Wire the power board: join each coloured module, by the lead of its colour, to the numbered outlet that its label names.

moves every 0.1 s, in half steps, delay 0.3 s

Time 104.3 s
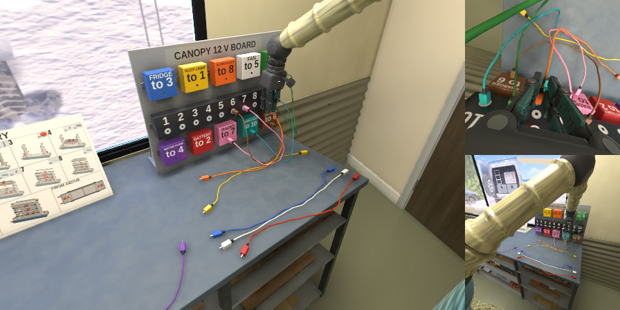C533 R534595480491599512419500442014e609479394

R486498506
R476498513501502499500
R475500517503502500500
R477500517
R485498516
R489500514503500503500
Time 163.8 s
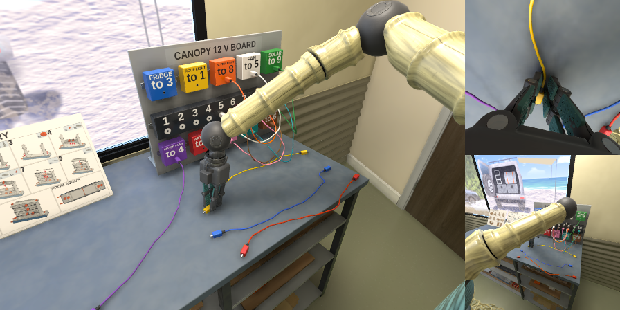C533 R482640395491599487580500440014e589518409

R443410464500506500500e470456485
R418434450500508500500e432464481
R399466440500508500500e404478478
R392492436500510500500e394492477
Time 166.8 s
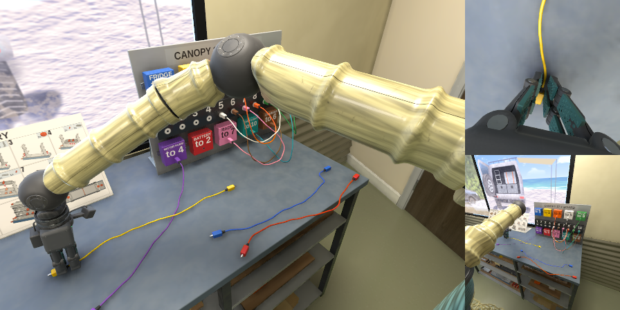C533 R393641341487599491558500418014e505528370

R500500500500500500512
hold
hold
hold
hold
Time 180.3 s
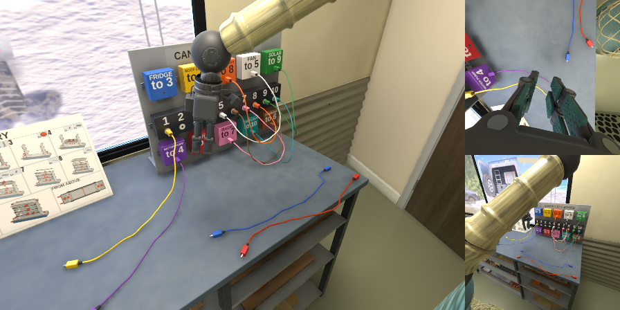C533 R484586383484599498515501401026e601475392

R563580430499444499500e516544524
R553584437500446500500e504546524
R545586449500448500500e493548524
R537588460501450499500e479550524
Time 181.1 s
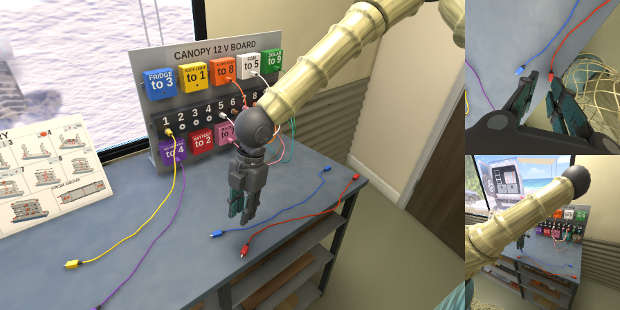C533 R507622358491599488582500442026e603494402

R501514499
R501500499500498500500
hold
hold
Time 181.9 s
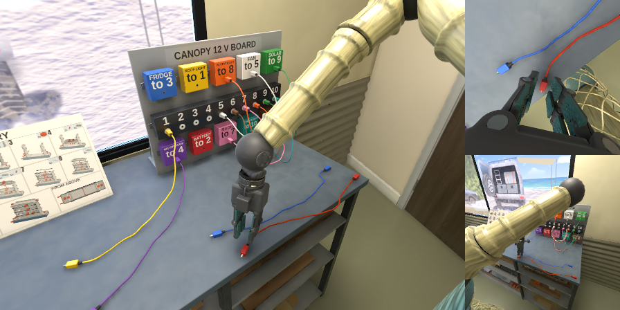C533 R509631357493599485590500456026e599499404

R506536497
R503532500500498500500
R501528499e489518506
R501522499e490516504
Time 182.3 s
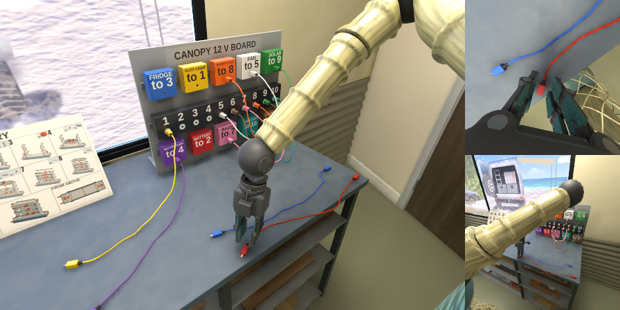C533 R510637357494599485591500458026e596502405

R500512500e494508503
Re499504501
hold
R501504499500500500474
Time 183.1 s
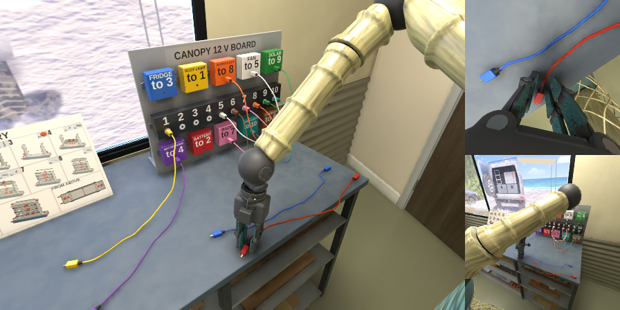C533 R510641357494599486591499458014e594504406

hold
R497480500501512501500
R497456500501524501500
R497430503500536500500e541460487
R496416510499548499500e552456484
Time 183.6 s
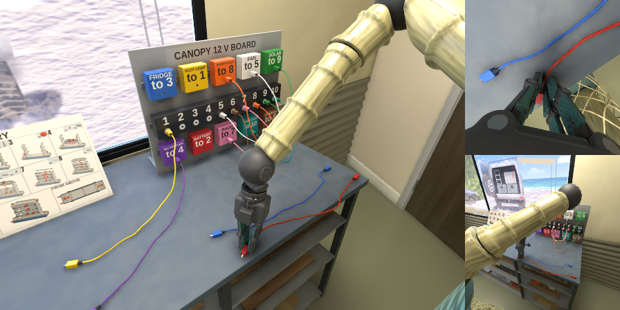C533 R510641357494599485590500457014e595503406

R492420526499554499500e551454483
R487434541500556500500e540462483
R482452555499556501500
R479466569499558501500
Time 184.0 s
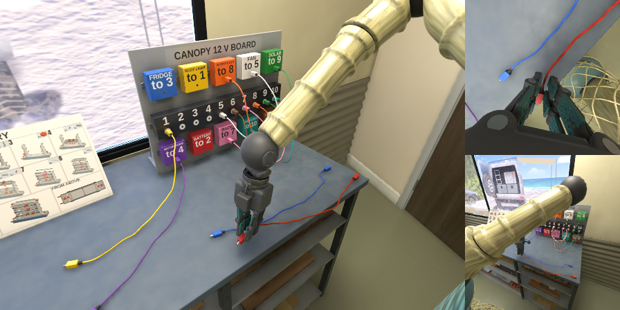C533 R509626358489599489573500432014e605494402

R476484586500558500500e507492496
R471500598500556500500e494500500
R469508605500556500500e482504502
R469510608500558500500e477504503
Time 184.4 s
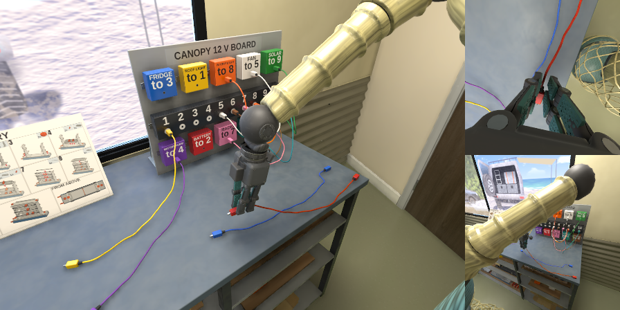C533 R505616372485599494538500408014e610490400

R469510608501558499500e470506504
R469510608503556500500e466506503
R468510609501556501500e460506503
R469512608501556501500e456508504
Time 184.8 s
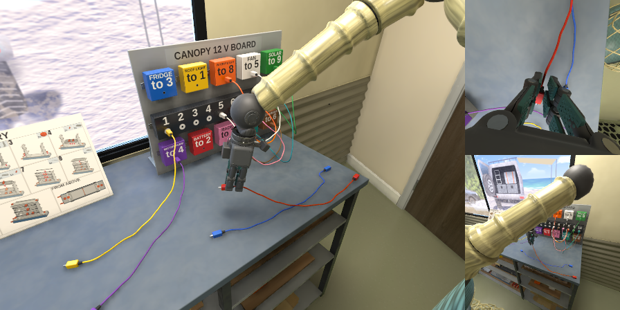C533 R499618394484599500496499400014e605492401

R469512605503556500500e452508503
R468512601503554500500e446512503
R467512594501552501500e446516503
R467512585501548501500e443518503
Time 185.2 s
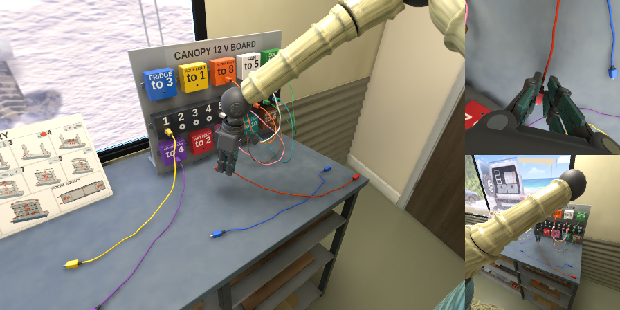C533 R492620418486599506455499411014e597494402

R469510571503540500500e446516500
R472510554503530500500
R482506527501518501500
R493502507500506500500
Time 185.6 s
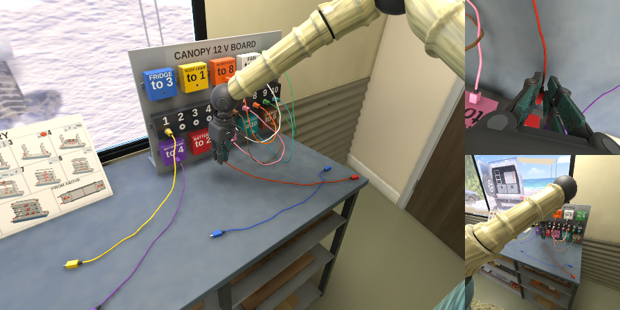C533 R485623438489599511425499434014e585498403

R500498500
hold
hold
hold
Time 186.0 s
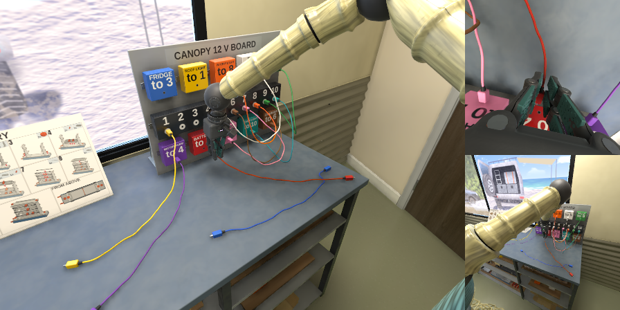C533 R482624443491599513418500442014e582499403

R486500503
R473502510
R470504513
R477504514501500501500
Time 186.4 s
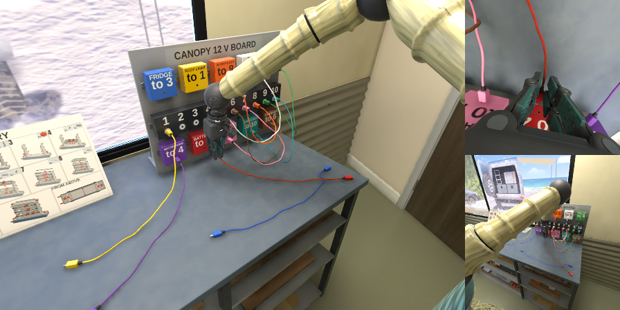C533 R481624444491599513419500442014e581500403

R485500516504500501500
R487498516504500501500
R486498517503500503500e494510503
R483500523504502504500e497510503
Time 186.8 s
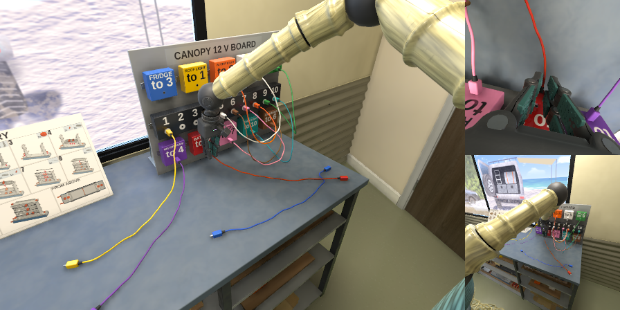C533 R476625447491599513418500442014e576502403

R483502528
R479502533506500506500
R479502533
hold
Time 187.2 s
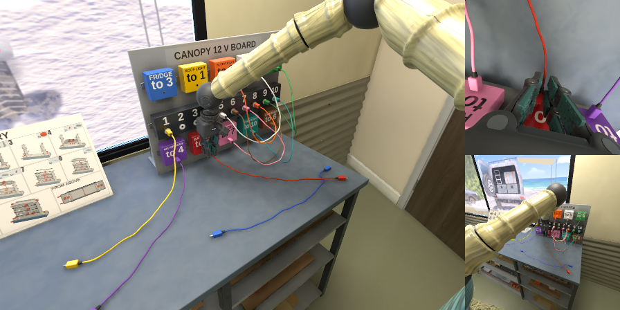C533 R475625447491599513418500442014e575504403

hold
hold
hold
R482502527
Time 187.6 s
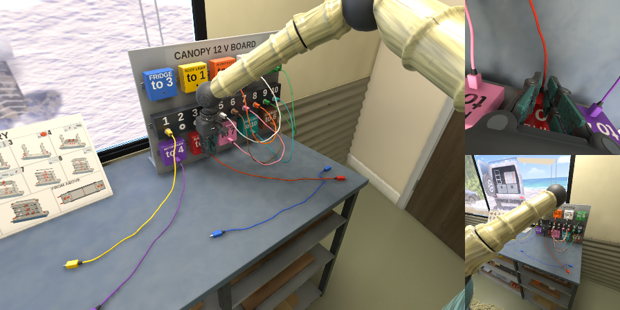C533 R475625448491599513418500442014e575505404

R479502530
hold
R479502530509500506500
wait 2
R490500513504500504500
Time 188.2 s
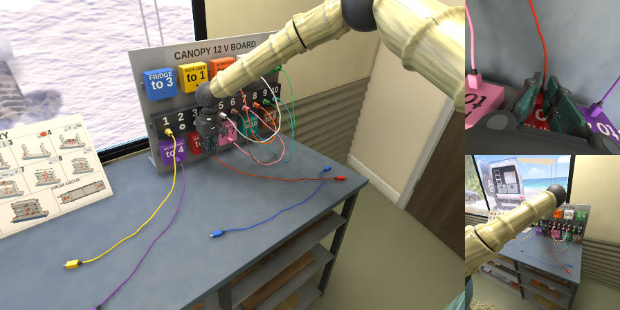C533 R475625448491599512419500442014e574505403

R500500500501500501500
R501500496
R501498496500500500500
R499498496500500500500
hold
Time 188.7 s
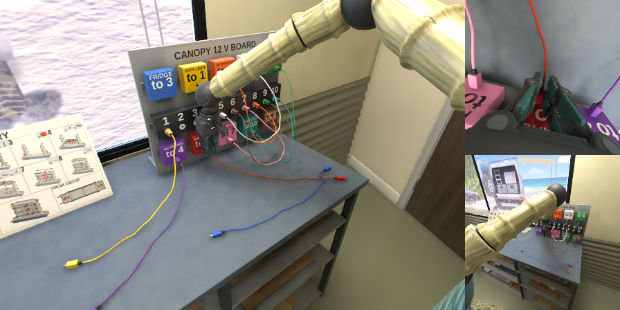C533 R475625448491599512419500442014e575503403

R499498496500500500512
hold
hold
R501500499
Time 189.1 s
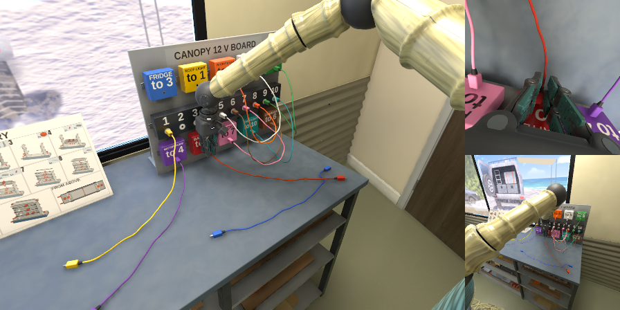C533 R475625448492599512418500442014e574503403

hold
hold
hold
hold
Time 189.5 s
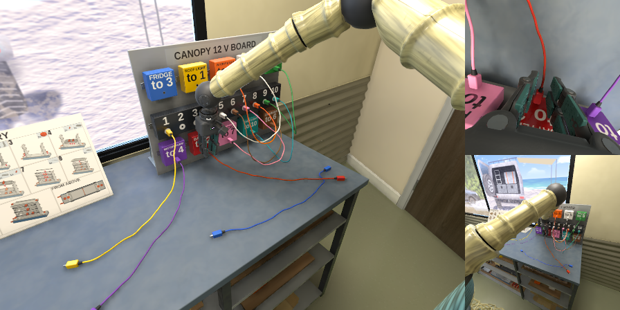C533 R475625448492599512418500442026e575503403

R506476489500510500500e513482496
R515452476500522500500e520458489
R531434455500534500500
R546430430500544500500
R562434418499552501500e539402457
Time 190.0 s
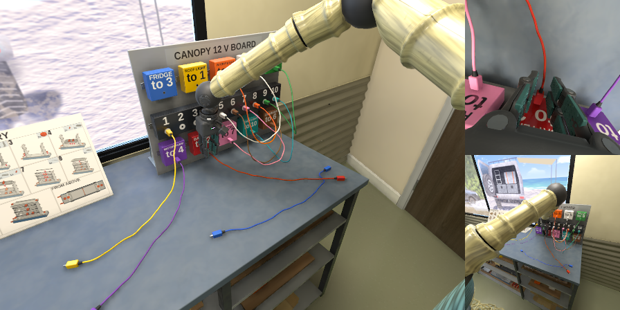C533 R476622447492599513415500447026e577499402

R576444415499556501500e545408454
R590458420499556499500e548416454
R599468429499556499500e548422454
R607482437497558500500e549432456
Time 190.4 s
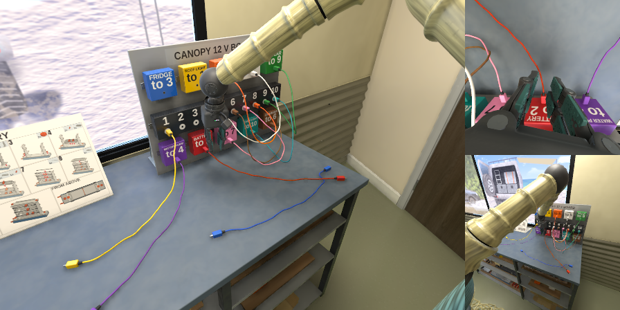C533 R487608432496599515402499478026e585478393

R616492443496558499500e551442457
R621502451497556497500e551452463
R623510461499556499500e551458466
R626516470499554499500e548466469
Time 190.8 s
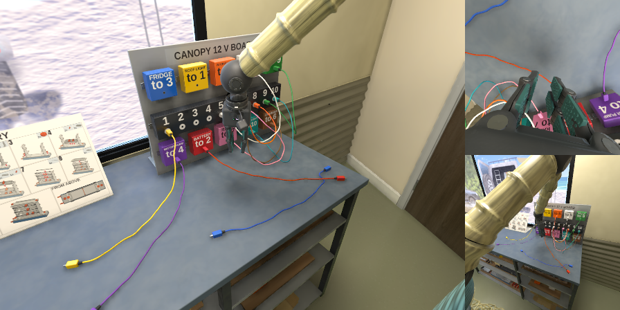C533 R510602418502599516402499520026e596463383

R627520474499554499500e545472471
R626526484499556499500e541480479
R627530494499558499500e538488484
R626536509497558497500e535498493
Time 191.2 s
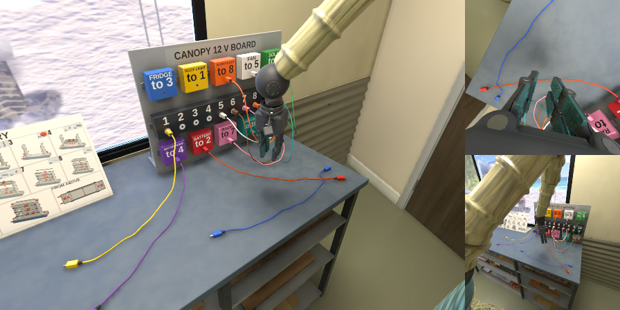C533 R536604410508599513418499558026e607455376

R622540522499556499500e534508503
R616546536499554499500e531520514
R609550549500554497500e528530522
R601556552500554497500e524538530
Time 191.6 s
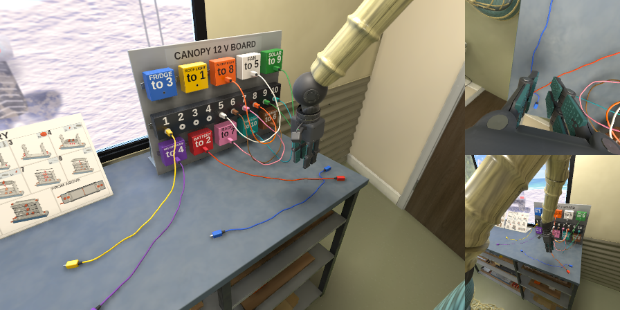C533 R563611410513599508449500586026e616454374

R589560549501552499500e517542534
R567558538501544499500
R541550524501534499500
R518530510501518499500
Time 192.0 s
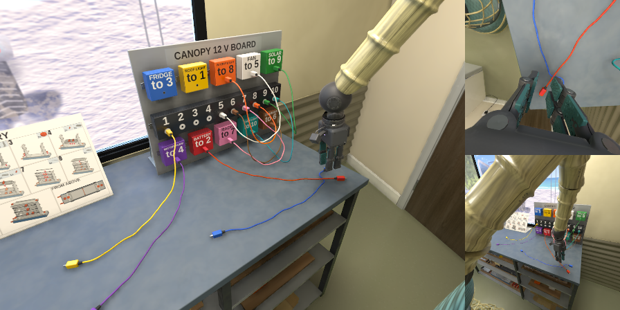C533 R586622420515599502487500599026e623462380

R504510501501506499500
R499500499
R499498499500500500500
R500500500
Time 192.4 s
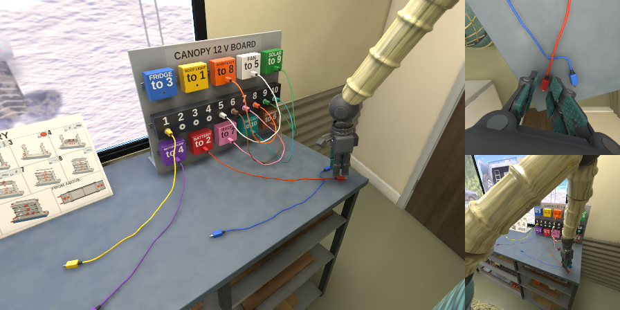C533 R594631424516599499508500600026e621467384

R500500500
hold
hold
R494514503500494500500e499514510
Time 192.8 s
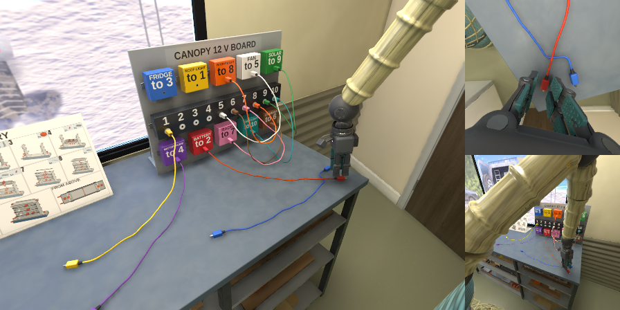C533 R594631424516599499508500600026e621467385

R490530510500488500500e492526520
R493536510500488500500e486528523
R494532506e485522518
R497526500e485518516
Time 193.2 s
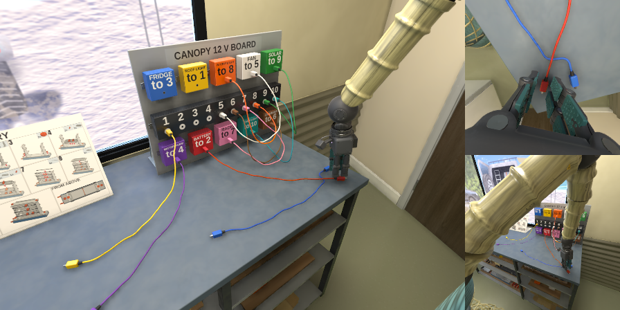C533 R593634425516599499504500600026e621470387

R500520497e487514513
R499512499e493508507
hold
hold
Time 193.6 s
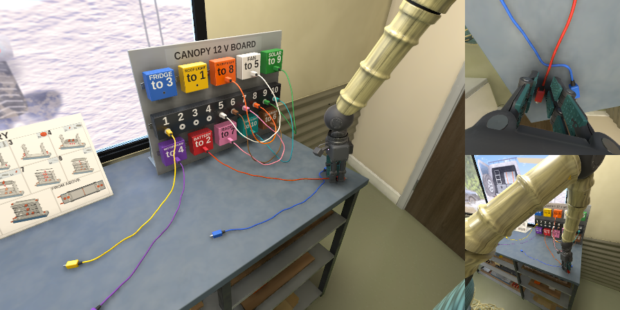C533 R592640426516599500501500600026e618474390

R500502500500500500474
hold
R500502500
hold
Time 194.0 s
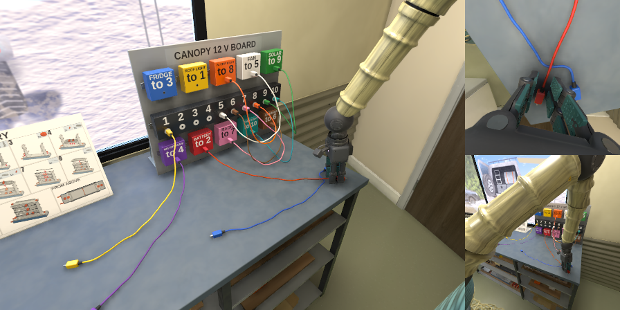C533 R592641426515599499501501600021e618475390

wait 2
R500476500501490499500
R494450500501476499500e518466473
R473426493500464500500e529454462
R450416485500454500500e522452460
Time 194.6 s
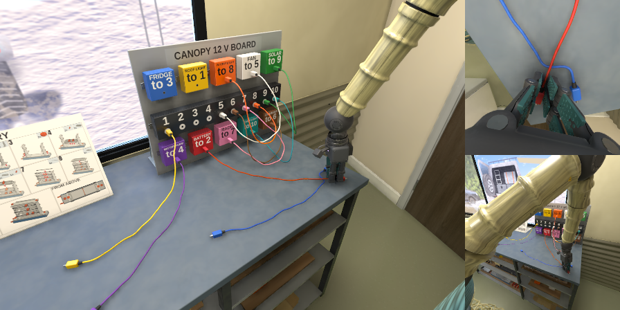C533 R592641426515599499500501600014e618473390

R422424479501448499500e498456467
R398440475500446500500e479468479
R385448474499446499500e469478486
R382448474500448500500e472484489
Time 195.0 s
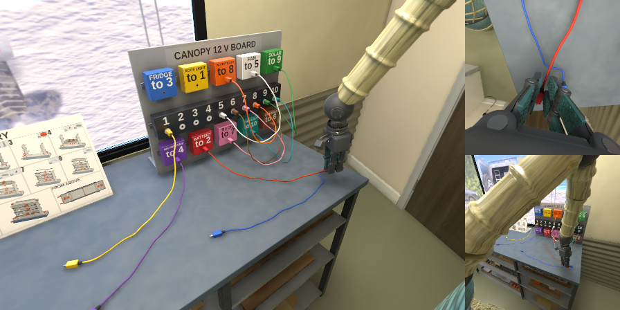C533 R585625424515599505471500596014e622463382

R382450477500448500500e472490494
R381454481499446501500e472496500
R380458488499446501500e469502506
R377460494501446501500e468508510
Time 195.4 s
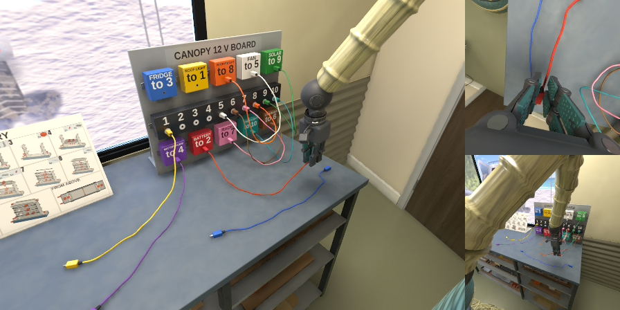C533 R561614419513599510436500577014e614459379

R377464499501446501500e465516516
R377466505500446503500e462520519
R376470512499446501500e458526523
R374474516500448500500e452532526
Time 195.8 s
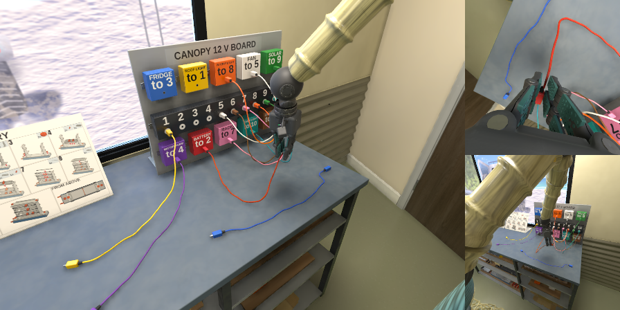C533 R534605417508599514411501545014e606460381

R374476519501448501500e451536527
R377476522500448503500e449538526
R380478525500448503500e446540526
R383482528501448501500e444546526
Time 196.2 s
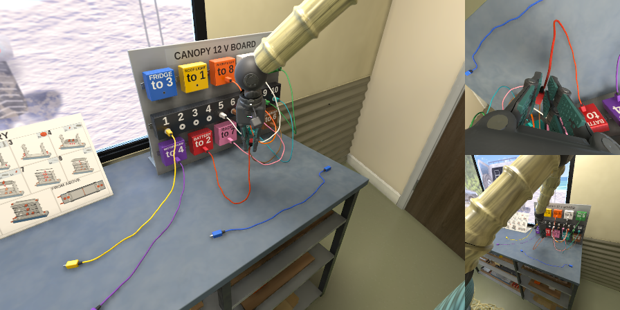C533 R508599419502599515400501506014e595467386

R391486533501450501500e446550526
R401492537501454501500e451552524
R421498540501460501500e459548521
R445504538501470501500e469542517
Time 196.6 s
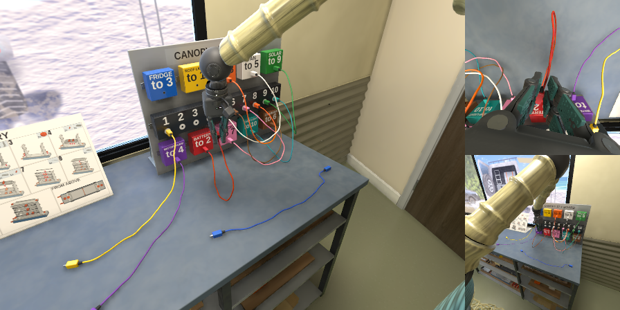C533 R482594424496599514406501467014e583476391

R472504526501484501500
R492502511501494501500
R500498503
hold
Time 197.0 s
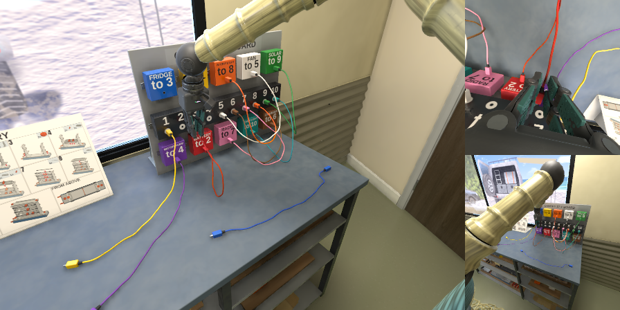C533 R466594432492599512418500443014e575485395

R500500500
hold
hold
hold
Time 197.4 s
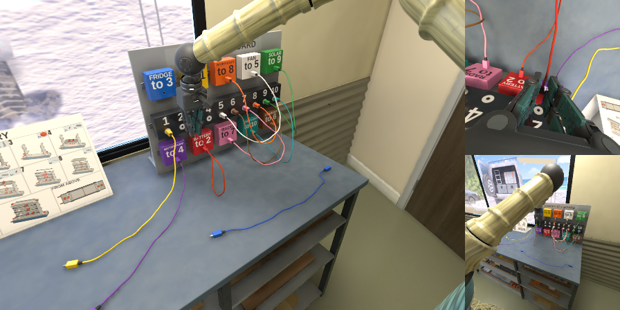C533 R466594433491599513418500442014e576485395

R487502504
R475506509
R475508511
R480504514501500501500
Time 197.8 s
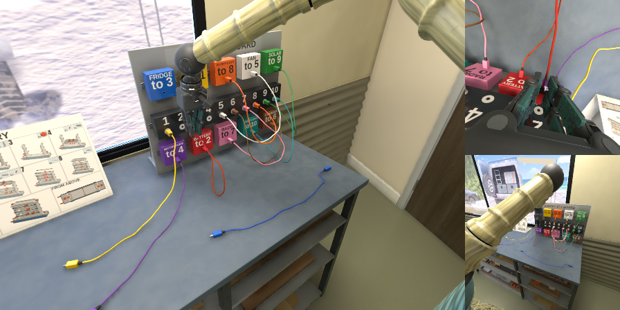C533 R465594433491599513418500442014e575485395

R486500514503500503500
R489498514503500503500
R489500517
R485500524506500503500
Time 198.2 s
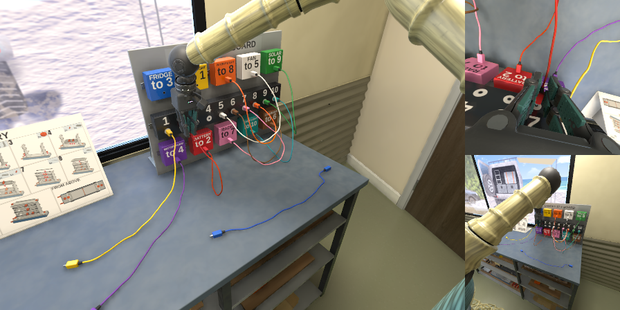C533 R461595436491599513418500442014e570487395

R483500528e494508503
R480502531506500506500
R480502531
hold
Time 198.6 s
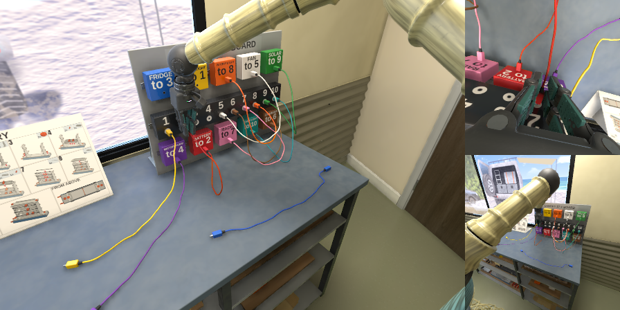C533 R460595436492599513418501442014e569489396

hold
hold
R492500511504500504500
R500500500501500501500
R501498496
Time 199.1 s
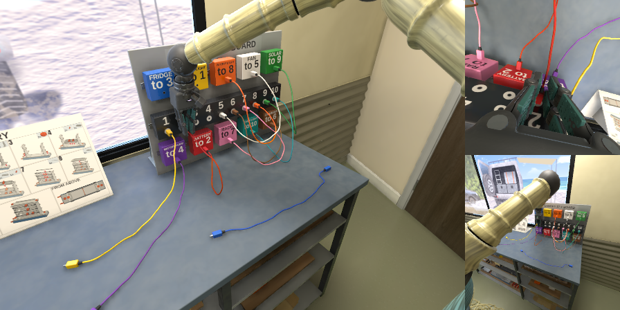C533 R459595437491599512419500442014e569490396

hold
R500498497500500500500
hold
hold
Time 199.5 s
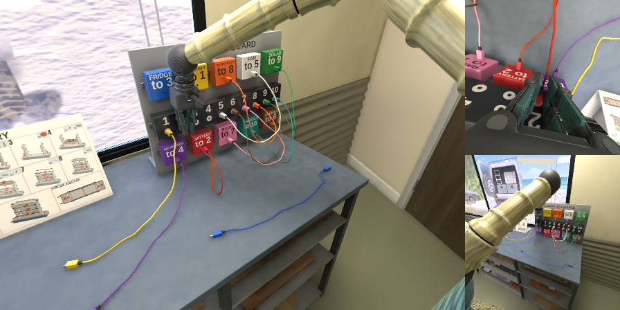C533 R459595437491599513419500442014e570489396

R500498497500500500512
hold
hold
hold
